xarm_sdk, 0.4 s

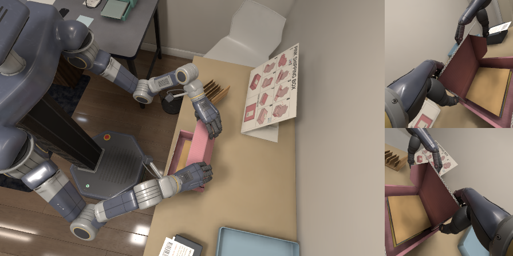R 597 -118 976, 26 21 -94, 73 59 34, 68, tips 14 5 124, 21 88 125, 4 88 126, -13 89 121, -27 88 109. L 605 66 976, 24 -23 -94, -67 66 -33, 69, tips 14 -5 124, 21 -89 126, 4 -89 126, -12 -88 121, -27 -89 109. Base. Camera 563 -302 1753, -2 42 -91, 98 19 7
right.set_servo_cartesian([597.0, -118.1, 976.0, 160.4, 0.1, 129.0])
right.set_gripper_position(601)
right.move_thumb(14.1, 5.4, 124.4)
right.move_index(20.7, 88.1, 125.4)
right.move_middle(3.9, 88.3, 125.6)
right.move_ring(-12.6, 88.7, 121.5)
right.move_little(-26.8, 88.4, 109.0)
left.set_servo_cartesian([604.7, 66.0, 976.2, -160.5, 0.1, -134.8])
left.set_gripper_position(608)
left.move_thumb(14.0, -5.2, 124.2)
left.move_index(21.0, -89.2, 125.5)
left.move_middle(4.0, -88.6, 125.6)
left.move_ring(-12.2, -88.1, 121.5)
left.move_little(-26.9, -89.0, 109.2)
base.move(0.0, 0.0, 0.0)

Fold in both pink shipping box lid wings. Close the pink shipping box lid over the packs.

right.set_servo_cartesian([570.4, -116.8, 957.5, 154.2, 0.2, 128.9])
right.set_gripper_position(596)
right.move_thumb(15.8, 5.8, 124.5)
right.move_index(20.6, 88.3, 125.5)
right.move_middle(3.9, 88.2, 125.5)
right.move_ring(-12.5, 88.9, 121.5)
right.move_little(-26.7, 88.3, 109.0)
left.set_servo_cartesian([578.6, 68.9, 956.9, -154.3, 0.0, -134.9])
left.set_gripper_position(596)
left.move_thumb(15.9, -5.9, 124.3)
left.move_index(21.1, -88.1, 125.5)
left.move_middle(4.1, -88.6, 125.1)
left.move_ring(-12.1, -88.2, 121.5)
left.move_little(-27.2, -90.6, 109.2)
